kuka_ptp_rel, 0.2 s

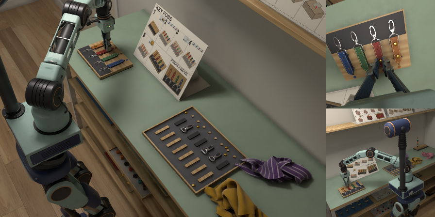R joints -41 63 7 54 -7 63 48, 502 463 901, 0 0 -100, 0 100 0, 12. Torso joints 405. Base. Camera -196 -1124 2211, 38 58 -72, 83 -55 0

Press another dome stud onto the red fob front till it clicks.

PTP_REL {A1 0.11, A2 -0.94, A3 0.03, A4 0.75, A5 0.04, A6 0.11, A7 -0.03}
GRIP(6.8)
